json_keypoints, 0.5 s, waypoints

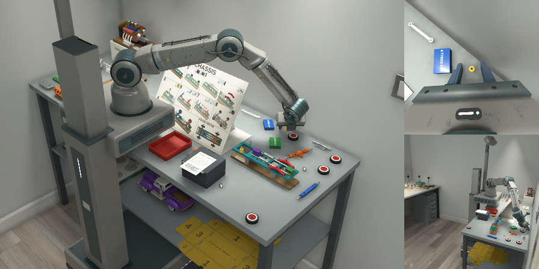R 545 -403 19, 47 43 -77, 69 -73 1, 42. Base. Camera -931 -1278 1134, 61 56 -57, 68 -74 0
{"arm": {"points": [489.3, -454.7, 111.1, 523.9, -380.1, 18.4, 566.6, -425.3, 18.7]}, "base": [0.0, 0.0, 0.000]}

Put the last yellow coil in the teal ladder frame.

{"arm": {"points": [489.0, -454.4, 108.7, 535.1, -392.0, 16.1, 555.1, -413.2, 16.3]}, "base": [-0.1, 0.0, 0.000]}
